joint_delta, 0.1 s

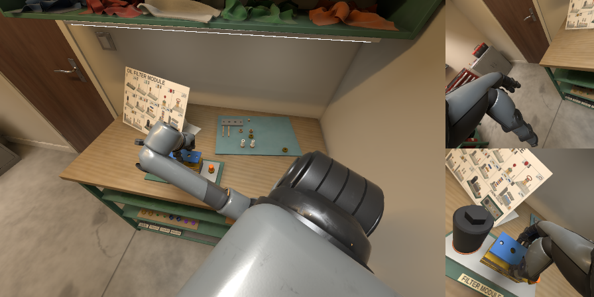R joints 8 9 -16 116 -27 -111 66, 495 -271 124, 0 1 -100, 50 -87 0, 48, tips 16 15 123, 27 80 125, 6 80 124, -13 42 57. L joints 20 47 -7 128 39 -97 36, 542 273 254, 0 0 -100, -100 0 0, 96, tips 17 13 122, 29 -106 123, 6 -107 125, -18 -107 121. Torso joints 731. Base. Head -48 48. Camera 103 -59 624, 45 -50 -74, -74 -67 0

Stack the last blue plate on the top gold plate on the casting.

R497500499501499501501485t502524495i499486498m500488497r500500500 B500500500
